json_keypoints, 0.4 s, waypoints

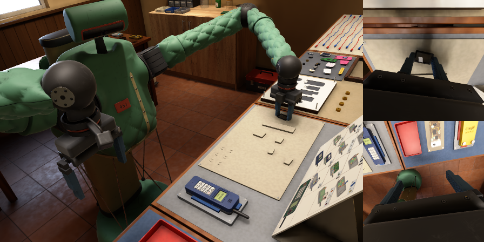R 529 -437 260, 0 0 -100, 0 -100 0, 110. L 686 323 15, 0 0 -100, 96 -28 0, 43. Camera 954 -671 659, -53 65 -54, 81 57 -11
{"right": {"points": [529.3, -437.6, 379.8, 528.9, -372.4, 259.9, 529.1, -502.4, 259.7]}, "left": {"points": [686.4, 322.9, 135.1, 716.5, 314.2, 15.0, 655.8, 331.9, 15.2]}}

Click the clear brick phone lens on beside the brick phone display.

{"right": {"points": [528.8, -437.4, 380.2, 528.4, -372.1, 260.3, 528.7, -502.1, 260.0]}, "left": {"points": [685.5, 309.2, 160.2, 713.4, 299.8, 40.1, 657.2, 318.9, 40.3]}}
